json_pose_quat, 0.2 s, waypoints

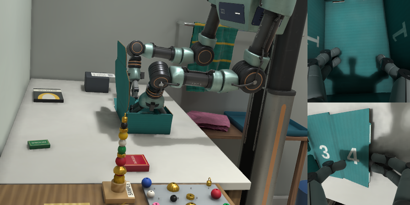R 420 -226 812, 0 29 -96, -1 -96 -29, 46, tips 0 -32 130, 12 31 131, -12 31 130. L 427 66 822, 0 -52 -86, -99 11 -7, 76, tips 0 47 145, 12 -46 146, -12 -46 147. Base. Camera 759 1385 1270, -25 -93 -27, -97 23 11
{"right": {"position": [0.420, -0.226, 0.812], "rotation": [0.148, -0.989, 0.006, -0.001], "gripper": 0.046, "thumb": [0.000, -0.032, 0.130], "index": [0.012, 0.031, 0.131], "middle": [-0.012, 0.031, 0.130]}, "left": {"position": [0.427, 0.066, 0.822], "rotation": [0.178, 0.636, -0.723, 0.202], "gripper": 0.076, "thumb": [0.000, 0.047, 0.145], "index": [0.012, -0.046, 0.146], "middle": [-0.012, -0.046, 0.147]}, "base": [0.000, 0.000, 0.000]}

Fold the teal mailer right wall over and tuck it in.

{"right": {"position": [0.421, -0.206, 0.811], "rotation": [0.157, -0.988, 0.006, -0.002], "index": [0.012, 0.030, 0.131]}, "left": {"position": [0.427, 0.066, 0.817], "rotation": [0.174, 0.637, -0.723, 0.204], "gripper": 0.061, "thumb": [0.000, 0.041, 0.145], "middle": [-0.012, -0.043, 0.147]}}
